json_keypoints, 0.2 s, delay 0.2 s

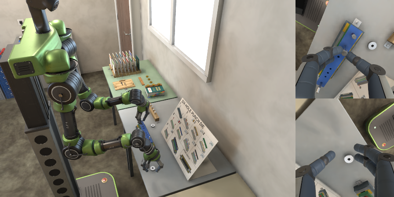R 422 -357 891, 0 0 -100, -85 52 0, 38, tips 0 -28 145, 12 27 146, -12 27 146. L 484 9 940, -7 2 -100, 90 43 -6, 14, tips 0 10 145, 12 -12 145, -12 -29 147. Base. Camera 167 -1119 1935, 25 78 -57, 95 -32 -2
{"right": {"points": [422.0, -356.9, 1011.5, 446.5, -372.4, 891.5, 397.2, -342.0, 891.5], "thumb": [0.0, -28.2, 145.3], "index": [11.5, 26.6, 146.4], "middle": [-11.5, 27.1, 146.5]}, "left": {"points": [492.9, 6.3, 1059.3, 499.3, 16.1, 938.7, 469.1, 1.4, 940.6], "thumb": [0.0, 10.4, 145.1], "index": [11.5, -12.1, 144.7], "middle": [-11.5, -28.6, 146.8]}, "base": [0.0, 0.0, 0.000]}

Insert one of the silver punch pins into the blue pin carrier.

{"right": {"points": [422.0, -356.8, 1011.4, 446.7, -372.4, 891.4, 397.1, -341.8, 891.4], "thumb": [0.0, -28.3, 145.3], "index": [11.5, 26.7, 146.3], "middle": [-11.5, 27.2, 146.4]}, "left": {"points": [493.3, 6.5, 1052.8, 493.8, 13.2, 932.6, 475.8, 4.5, 933.7], "thumb": [0.0, 7.5, 143.8], "index": [11.5, -9.2, 143.7], "middle": [-11.5, -28.7, 146.7]}, "base": [-0.1, 0.0, 0.000]}
